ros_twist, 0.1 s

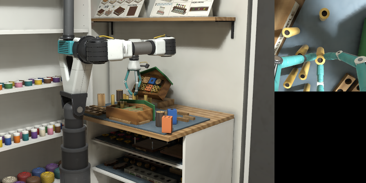R 475 113 947, 0 0 -100, -98 -19 0, 17, tips 0 -16 199, 13 7 199, -12 7 199. Base. Camera -899 -1743 1370, 59 79 -18, 80 -60 0

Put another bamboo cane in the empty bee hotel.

twist: {linear: {x: -0.108, y: -0.088, z: 0.171}, angular: {x: 0.01, y: -0.01, z: 0.26}}
gripper: {position: 0.003}
thumb: {thumb_x: 0.000, thumb_y: 0.000, thumb_z: 0.000}
index: {index_x: 0.000, index_y: 0.000, index_z: 0.000}
middle: {middle_x: 0.000, middle_y: 0.000, middle_z: 0.000}
cmd_vel: {linear: {x: 0.000, y: 0.000}, angular: {z: 0.00}}
